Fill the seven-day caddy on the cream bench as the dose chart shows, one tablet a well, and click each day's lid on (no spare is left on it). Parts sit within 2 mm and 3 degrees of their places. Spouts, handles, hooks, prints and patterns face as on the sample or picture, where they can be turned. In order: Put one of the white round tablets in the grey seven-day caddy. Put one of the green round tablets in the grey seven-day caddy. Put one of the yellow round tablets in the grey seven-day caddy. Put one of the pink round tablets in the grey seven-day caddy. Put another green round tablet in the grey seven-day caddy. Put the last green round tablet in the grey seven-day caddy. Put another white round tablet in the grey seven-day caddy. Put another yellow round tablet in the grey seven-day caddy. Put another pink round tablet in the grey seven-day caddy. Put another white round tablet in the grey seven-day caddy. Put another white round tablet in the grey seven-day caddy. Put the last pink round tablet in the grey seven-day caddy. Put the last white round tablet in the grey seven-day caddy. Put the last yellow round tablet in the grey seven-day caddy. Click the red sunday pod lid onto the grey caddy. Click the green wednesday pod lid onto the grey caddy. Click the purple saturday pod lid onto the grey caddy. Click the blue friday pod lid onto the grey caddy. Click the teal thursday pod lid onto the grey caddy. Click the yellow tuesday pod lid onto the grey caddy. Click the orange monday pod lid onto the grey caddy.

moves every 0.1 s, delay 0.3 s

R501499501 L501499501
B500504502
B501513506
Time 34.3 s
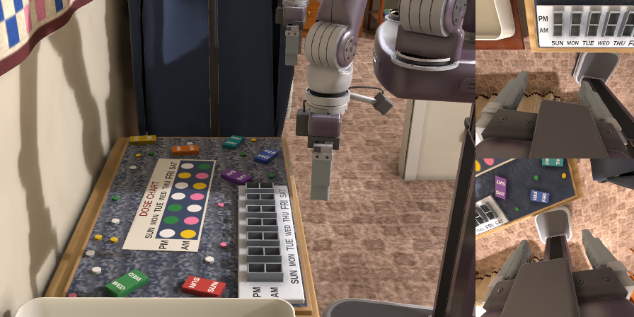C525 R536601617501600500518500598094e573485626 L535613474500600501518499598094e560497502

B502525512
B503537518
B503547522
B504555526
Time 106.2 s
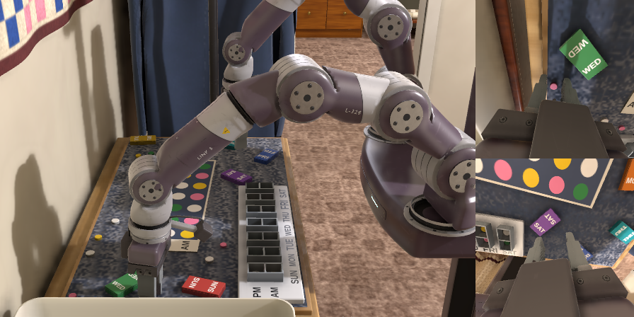C525 R501644583500600500464500593041e553540580 L463664462495600501514500599028e524570471

L503495501
L508487504
L517482509500499500500
L527481514
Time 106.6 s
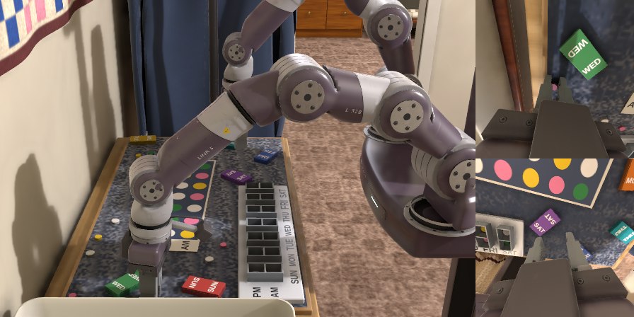C525 R501644583500600500464500593041e553540580 L463664462495600501514500599014e524570471

L535483518500499500500
L541486520500499500500
L544489522500498499500
L545491523
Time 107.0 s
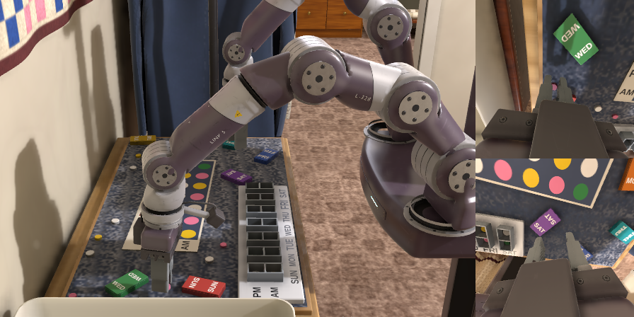C525 R501644583500600500464500593041e553540580 L469658465494600501513500599014e530562473

L546494524501499499500
L546497523501499499500
L543499521500499499500
L538501519500499499500
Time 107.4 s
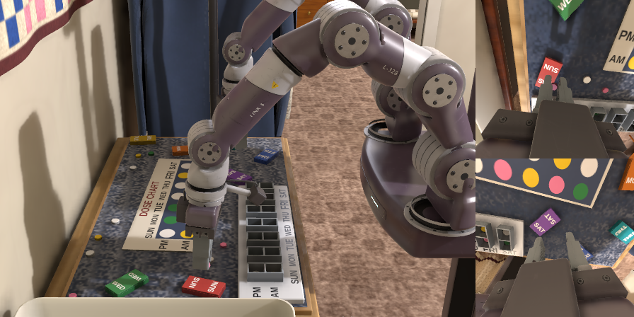C525 R501644583500600500464500593041e553540580 L485654473494600500511500599014e543549478

L531504516
L521507511501499499500
L513508506
L506507502
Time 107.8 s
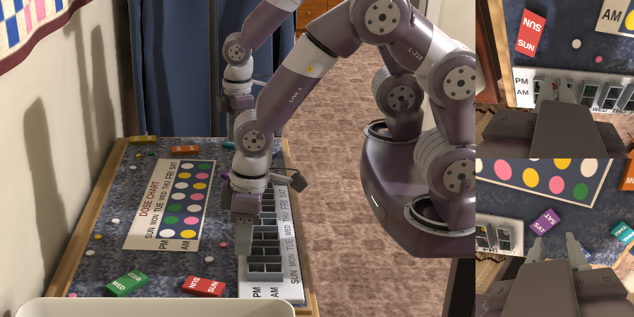C525 R501644583500600500464500593041e552541580 L503653482494600500510500600014e554543483

L502505501
hold
L501499500
L501497500
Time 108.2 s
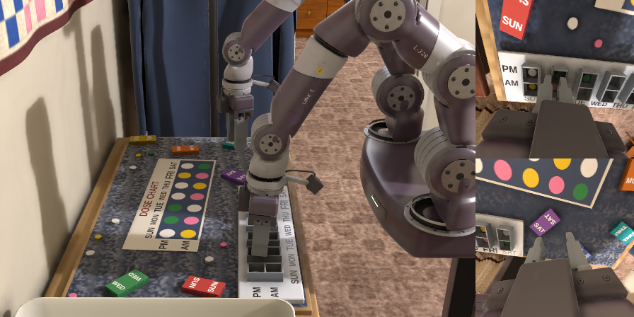C525 R500644583500600500464500593041e552541580 L511656486495600501509500600014e556543484

L504496502
L511497507
L512500508
L508501506
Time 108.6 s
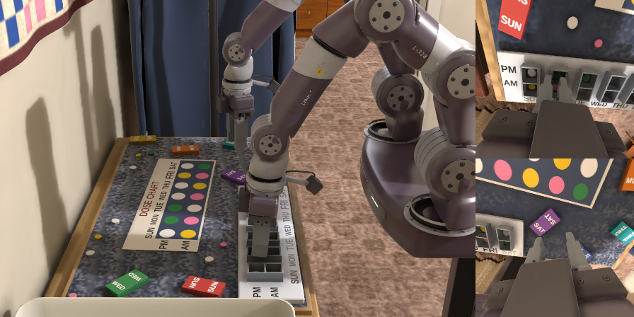C525 R500644583500600500464500593041e552541580 L511656487495600501509499600014e556543484

L504502503
hold
hold
hold
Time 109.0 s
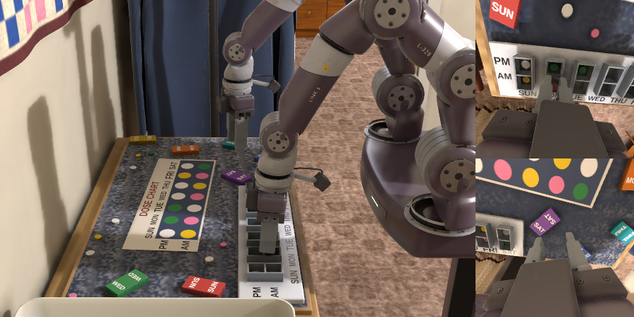C525 R501644583500600500464500593041e553540580 L515656489495600501509500600014e558542485

L501499498
L501500497
hold
L501500499500500500505
hold
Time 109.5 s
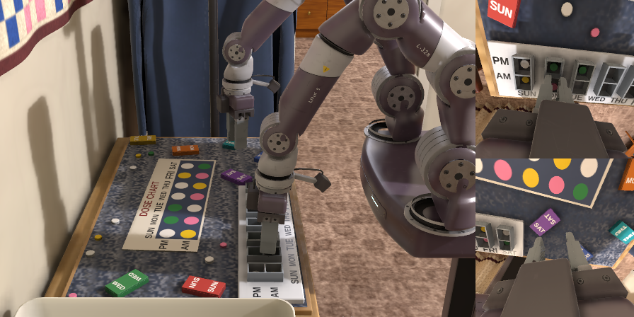C525 R501644583500600500464500593041e553540580 L515656489495600501509499600014e558542485

L499499500
L493495501
L484491502
L474492503499501499500
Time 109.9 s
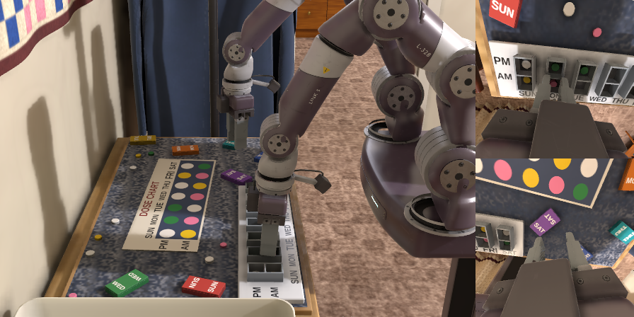C525 R501644583500600500464500593041e552541580 L515657489495600501509499600019e558542485

L466494503499502498513
L460498504500502498500
L459502504500501499500
L464507504500501499500
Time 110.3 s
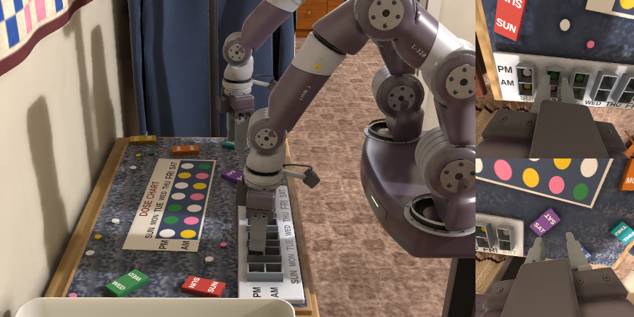C525 R501644583500600500464500593041e552541580 L508654489496600500509500600019e555543485

L472510503
L482512502500501500500
L490512501
L497508500
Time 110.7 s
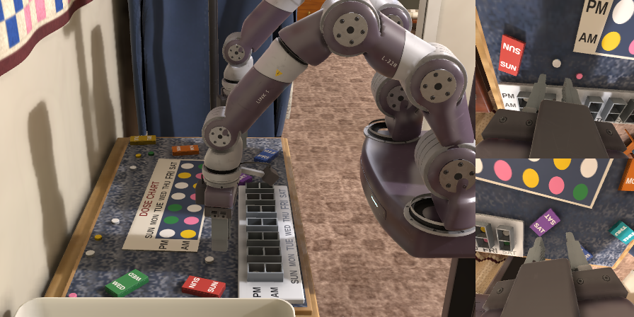C525 R500644583500600500464500593041e553540580 L491655491499600500511500599032e542550487

L500502500
hold
hold
L500506500
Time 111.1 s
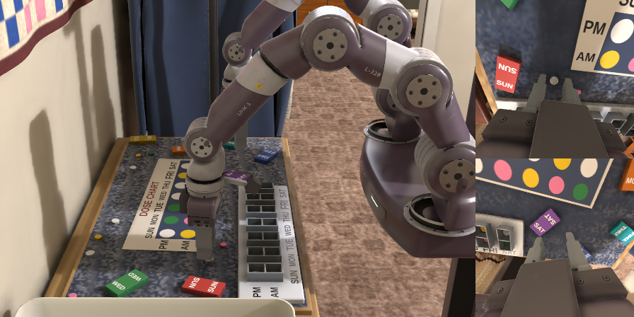C525 R500644583500600500464500593041e553540580 L486660492500600500512500599032e537555487

L500511500499500499500
L501509500
L501504500
L501501500
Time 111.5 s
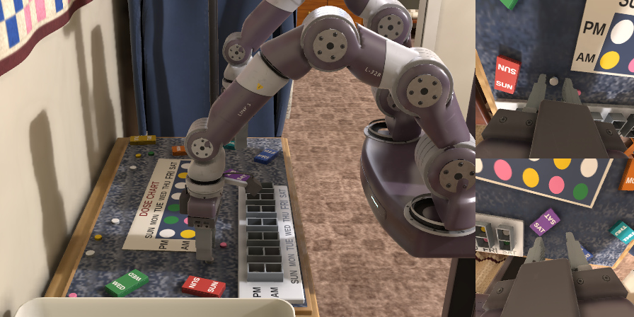C525 R501644583500600500464500593041e553540580 L486661492499600500512500599032e536556487

hold
L501499499500500501484
hold
hold
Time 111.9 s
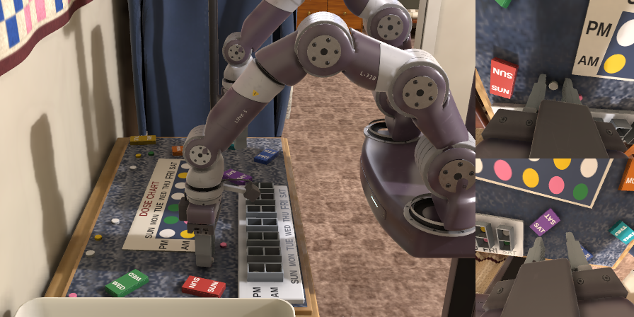C525 R501644583500600500464500593041e553540580 L486664492501600499512501599032e535557488

L501499500500500500497
hold
L501499500500500500496
L501498500500500500508
L504491501
L508484502
L517480505
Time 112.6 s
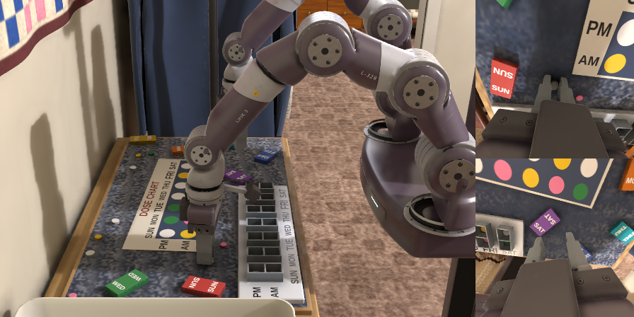C525 R501644583500600500464500593041e553540580 L486664492500600499512501599017e535557488

L527479507
L535482509
L540487511
L539494511
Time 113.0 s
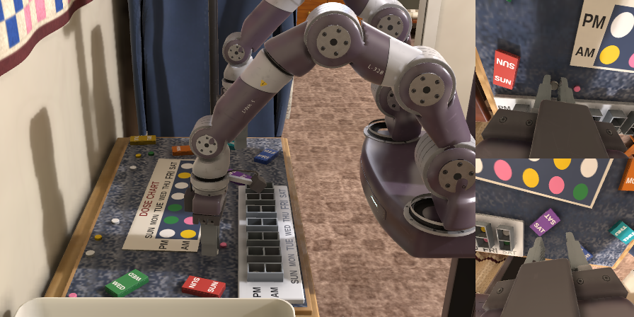C525 R500644583500600500464500593041e553540580 L489659493499600499512501599017e540552488

L533500509
L524505506501500499500
L515508504
L507509502
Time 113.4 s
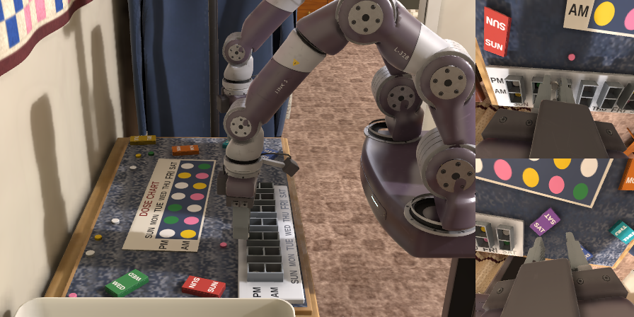C525 R501644583500600500464500593041e553540580 L504653497499600499512501599017e552544489

L503507501
hold
hold
L501500499
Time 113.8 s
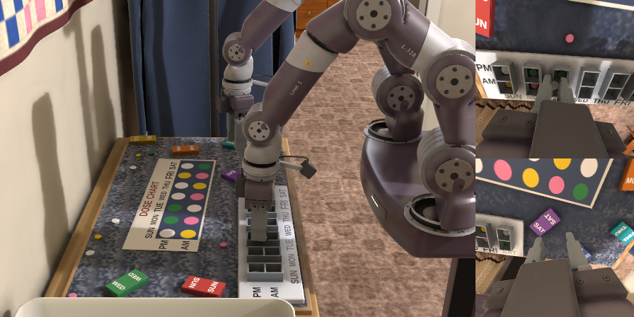C525 R500644583500600500464500593041e552541580 L511656499500600500512500599017e554544490

L503498500
L508497505
L512498509
L510500507
